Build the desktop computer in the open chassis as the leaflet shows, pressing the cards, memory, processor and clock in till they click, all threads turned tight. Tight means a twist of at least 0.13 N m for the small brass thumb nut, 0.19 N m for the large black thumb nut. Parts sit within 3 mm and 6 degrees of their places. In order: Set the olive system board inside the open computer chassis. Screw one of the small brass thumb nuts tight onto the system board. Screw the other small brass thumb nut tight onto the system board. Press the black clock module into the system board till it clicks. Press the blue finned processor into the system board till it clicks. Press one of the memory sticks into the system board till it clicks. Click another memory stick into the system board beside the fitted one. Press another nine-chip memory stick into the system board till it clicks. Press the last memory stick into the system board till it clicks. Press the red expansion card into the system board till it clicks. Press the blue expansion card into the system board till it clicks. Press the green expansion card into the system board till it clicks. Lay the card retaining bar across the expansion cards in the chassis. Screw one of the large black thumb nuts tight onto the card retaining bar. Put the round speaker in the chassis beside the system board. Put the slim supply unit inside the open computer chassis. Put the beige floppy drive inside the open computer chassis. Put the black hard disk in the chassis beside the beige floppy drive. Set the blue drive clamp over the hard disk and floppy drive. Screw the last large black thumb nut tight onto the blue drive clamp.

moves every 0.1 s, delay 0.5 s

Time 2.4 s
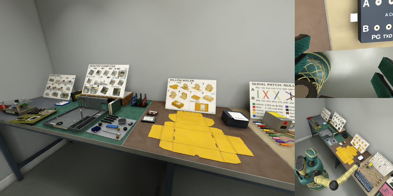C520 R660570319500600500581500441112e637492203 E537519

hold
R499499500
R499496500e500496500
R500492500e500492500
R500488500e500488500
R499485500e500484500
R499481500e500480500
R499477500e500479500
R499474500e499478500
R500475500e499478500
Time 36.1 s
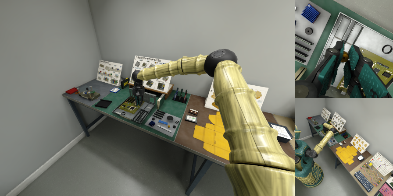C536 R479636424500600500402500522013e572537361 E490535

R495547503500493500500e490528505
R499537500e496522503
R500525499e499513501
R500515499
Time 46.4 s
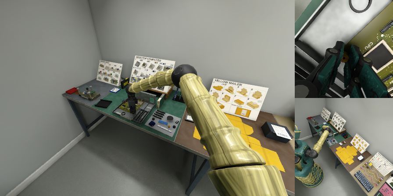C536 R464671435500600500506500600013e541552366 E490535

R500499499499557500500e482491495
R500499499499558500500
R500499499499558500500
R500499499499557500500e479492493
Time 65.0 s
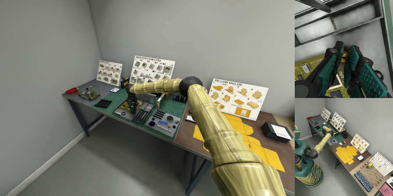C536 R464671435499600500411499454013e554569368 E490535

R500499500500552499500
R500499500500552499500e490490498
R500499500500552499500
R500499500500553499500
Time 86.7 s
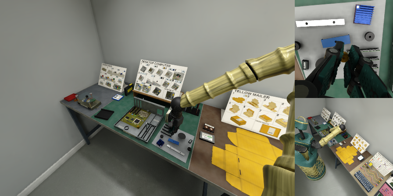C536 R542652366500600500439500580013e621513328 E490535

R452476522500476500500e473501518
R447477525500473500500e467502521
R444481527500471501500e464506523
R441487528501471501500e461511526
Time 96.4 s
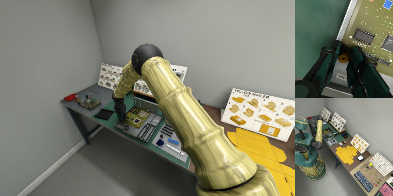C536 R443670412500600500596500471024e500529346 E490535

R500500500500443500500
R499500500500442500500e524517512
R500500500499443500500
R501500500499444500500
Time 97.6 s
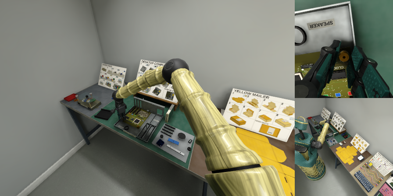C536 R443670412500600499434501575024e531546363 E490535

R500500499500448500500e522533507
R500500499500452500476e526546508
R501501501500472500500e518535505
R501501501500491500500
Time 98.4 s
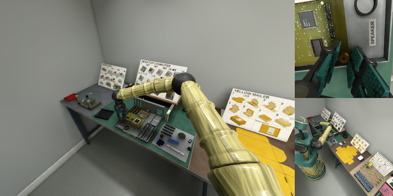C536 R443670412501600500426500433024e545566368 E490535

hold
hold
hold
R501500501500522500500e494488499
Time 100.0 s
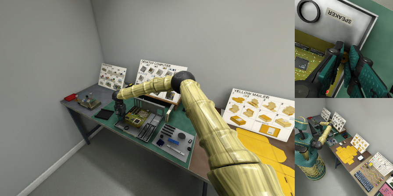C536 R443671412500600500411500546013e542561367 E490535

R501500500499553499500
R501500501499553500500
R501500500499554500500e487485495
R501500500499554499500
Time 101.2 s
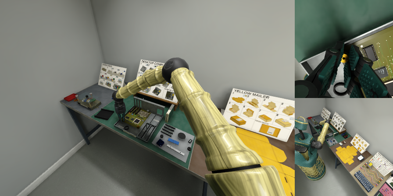C536 R443670412499600500597501524013e528543361 E490535

R501500500500546499500e479490489
R501500500500524499500
hold
hold
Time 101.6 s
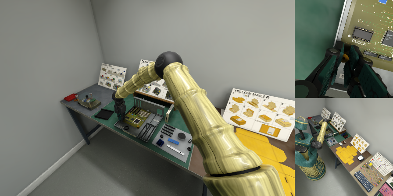C536 R443671412499600500582501442013e519537357 E490535

R501499501500500499511
hold
hold
R500500499
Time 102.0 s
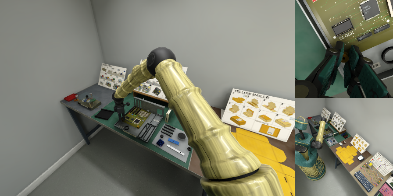C536 R443671412499600500531501405013e512533353 E490535

R500500499500497500500
R499500499500478500500
R499500500500455500500
R499500500500445500500e525514513
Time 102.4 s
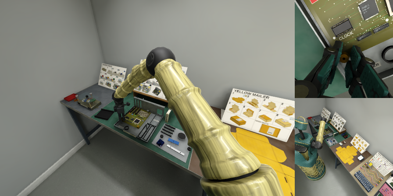C536 R443671412500600500530500405025e511532353 E490535

R500500500500443500500
R500500500500443500500
R501500500500443500500e524517511
R500500500500443500500
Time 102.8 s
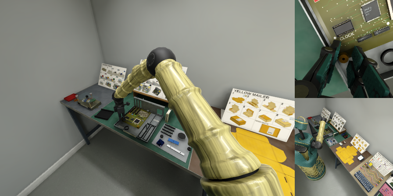C536 R443671412500600500543500410024e512533354 E490535

R501500500499445500500
R500500500499445500500e518518508
R499500500500445500500
R500500500500446501500e515515506
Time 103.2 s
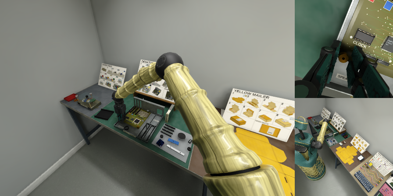C536 R443671412500600500596500473024e522539358 E490535

R500500499500447501500e514516506
R501500500500448500500
R500500499500448500500e515519505
R499500500500448500500
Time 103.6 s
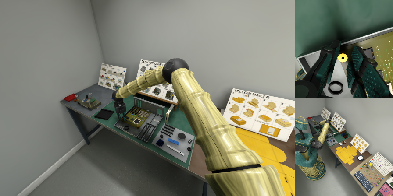C536 R443670412500600499584500554024e531546363 E490535

R500501500500448500500e511515503
R500500500500448500500
R500500500500448501500e508513503
R500500500500448501500
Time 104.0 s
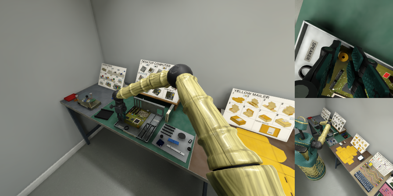C536 R443670412500600499519501598024e536553365 E490535

R500500500500448500500e506509501
R500499499500448500500
R500500499500448500500e505511502
R500500500500447500500
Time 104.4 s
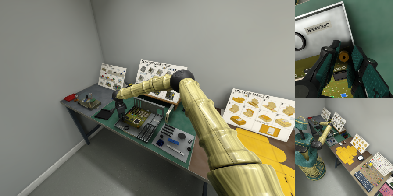C536 R443671412501600499444501583024e541560367 E490535

R500500500500448500500e505509501
R499500500500448501500
R500500499500456501476e505507501
R500499500500476500500
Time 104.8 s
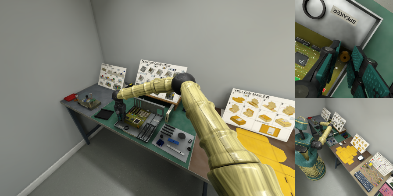C536 R443670412501600499402501519024e543564368 E490535

R500500500500493500500
hold
hold
hold
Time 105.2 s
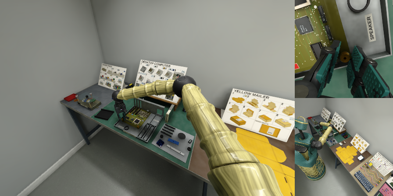C536 R443671412501600500418500443024e545568368 E490535

hold
hold
R501500501500523499500e493490499
R501500501500545499500
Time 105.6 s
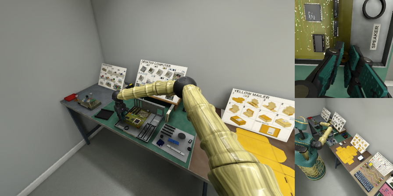C536 R443671412500600500432500427013e546569368 E490535

R501500501500552499500e493487498
R501500501500553499500
R502500501500554499500e495489498
R501500500500554499500
R501500500500554499500e494490498
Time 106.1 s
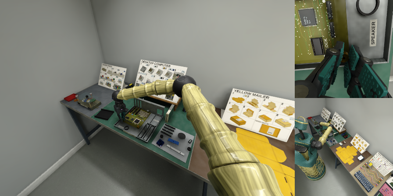C536 R443671412500600499417500444013e545568368 E490535

R501500501500553499500
R501500501499553499500e493489497
R501500501499553499500
R501500500500553499500e491488497
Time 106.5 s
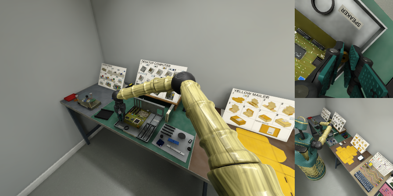C536 R443671412500600500402500518013e543562367 E490535

R501500500500553499500
R501500500499554499500e489487496
R501500500499554499500
R501500500499555499500e488486495
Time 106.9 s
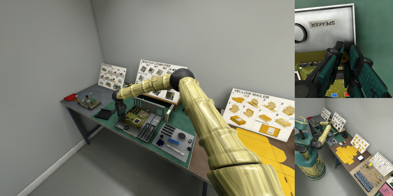C536 R443671412499600499444500583013e540558367 E490535

R501500500499555499500
R501500500499555499500e485486494
R501500500499556499500
R501500500499556499500e483485492
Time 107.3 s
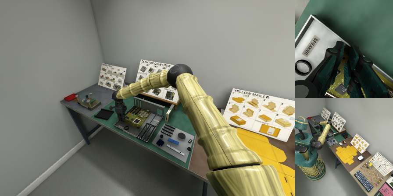C536 R443671412499600500520500598013e536552365 E490535

R501500500500556499500
R501500500500557499500e480486491
R501500500499558500500
R501500500499558500500
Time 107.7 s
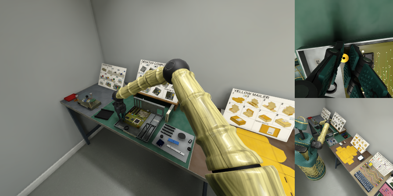C536 R443671412499600500586501552013e530546363 E490535

R501500500500558499500
R501500500500557499500e473488487
R501500500500545499500
R501500501499522499500
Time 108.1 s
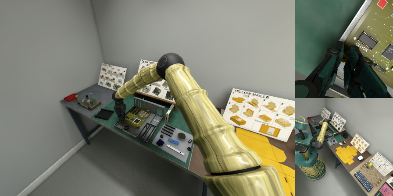C536 R443671412499600500595501470013e522539359 E490535

hold
hold
R501500500500500499511
hold
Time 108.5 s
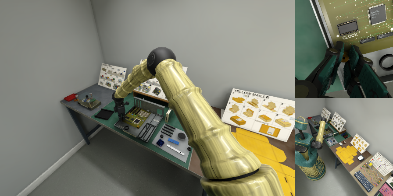C536 R443670412499600501541501409013e512533353 E490535

hold
hold
R500500500500495500500
R499500500500475500500
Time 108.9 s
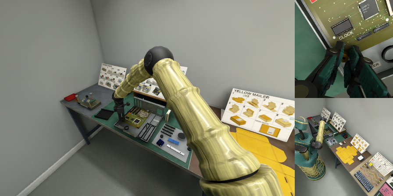C536 R443670412499600500530501405013e509532352 E490535

R499500500500454500500e522511512
R500500500500444500500
R500500500500443500500
R500500499500443500500e525516513
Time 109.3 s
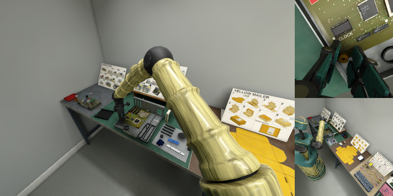C536 R443670412500600500531500405024e509531351 E490535

R500500499500443500500
R501500500500444500500
R501500501500445500500e520517509
R499500500500445500500
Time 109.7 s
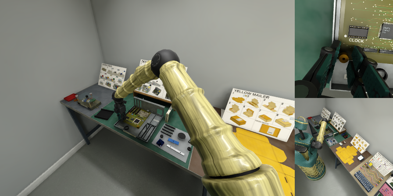C536 R443670412500600500584500445024e516535355 E490535

R500500500499445500500e518519508
R500500499499445500500
R500500500500445500500e515515505
R499500500500446501500
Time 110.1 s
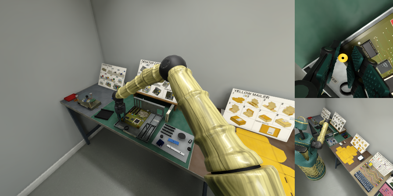C536 R443671412500600500596500527024e525541360 E490535

R500500500500447501500e514516505
R500500499500448500500e514519505
R500500500500448500500
R500500500500448500500e509514503
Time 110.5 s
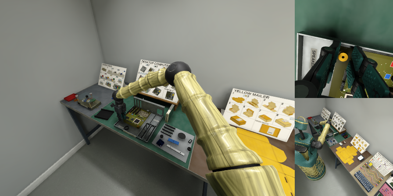C536 R443670412500600499545501590024e533549364 E490535

R499499500501448500500
R500500499500448500500e507511502
R500500499500447500500
R500501500500448500500e508510501
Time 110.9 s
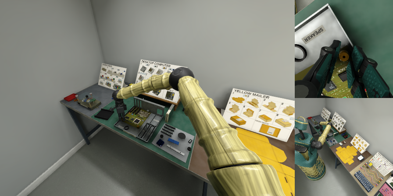C536 R443670412500600499467501594024e539556366 E490535

R499500500500448501500
R500500500500448500500e506509501
R500499500500448500500
R500500499500447500500e505508501
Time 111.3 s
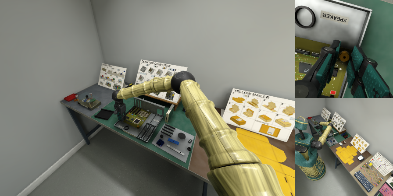C536 R443670412501600499410501543024e542562367 E490535

R500500499500459500476
R500501500500481500500
hold
R501499501
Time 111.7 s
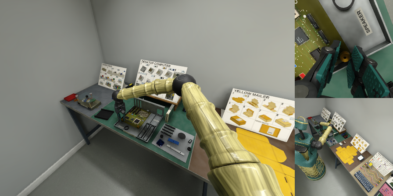C536 R443670412501600500406501466024e544565368 E490535

hold
hold
hold
hold
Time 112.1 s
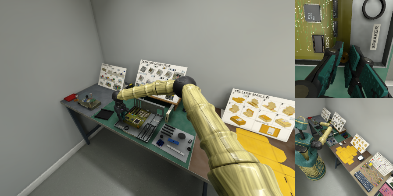C536 R443671412500600500432500427014e546568368 E490535

R501499501500522500500
R501499501500544500500
R501499501500553500500
R501499501500554499500
R501499501500553499500e494490498
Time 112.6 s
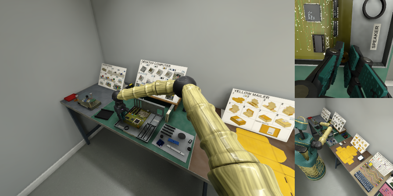C536 R443671412500600500432500427013e546568368 E490535

R501499501500554500500
R502499501500554500500e495489498
R502499501500554499500
R501499501500554499500e492488497
